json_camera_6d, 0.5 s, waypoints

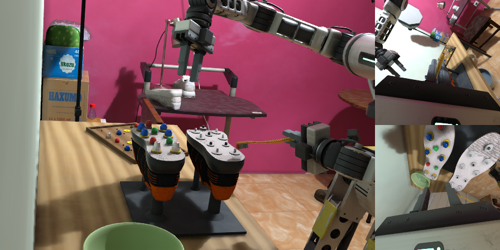R 2 -128 1183, -18 96 -19, 60 26 76, 40. L 252 29 1177, -46 -25 85, 9 94 32, 7. Base. Camera 1350, 12 -95 -28
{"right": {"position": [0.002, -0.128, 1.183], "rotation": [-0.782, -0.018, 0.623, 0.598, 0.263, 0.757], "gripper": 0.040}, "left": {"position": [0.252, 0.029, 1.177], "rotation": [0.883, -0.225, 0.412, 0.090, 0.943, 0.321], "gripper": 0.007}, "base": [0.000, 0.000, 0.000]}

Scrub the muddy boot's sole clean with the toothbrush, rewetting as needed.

{"right": {"position": [0.002, -0.128, 1.183], "rotation": [-0.782, -0.018, 0.623, 0.598, 0.263, 0.757], "gripper": 0.040}, "left": {"position": [0.232, 0.052, 1.180], "rotation": [0.892, -0.219, 0.396, 0.089, 0.943, 0.320], "gripper": 0.000}, "base": [0.000, 0.000, 0.000]}
